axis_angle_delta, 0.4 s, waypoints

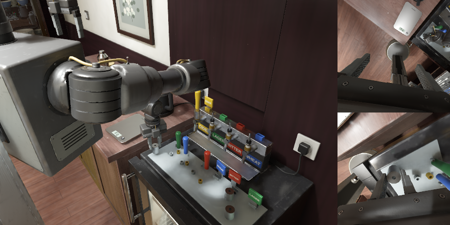R 467 -102 57, 0 0 -100, 79 -62 0, 32. L 385 187 560, 0 0 -100, 0 -100 0, 110. Base. Camera -229 -616 766, 72 45 -53, 50 -86 -4

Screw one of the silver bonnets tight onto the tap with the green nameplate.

right position: 5.1 -6.9 12.9; rotation: 0.21 0.11 0.97 1.7; gripper: 2.7
left position: 0.0 0.0 0.0
base: 0.0 0.0 0.0
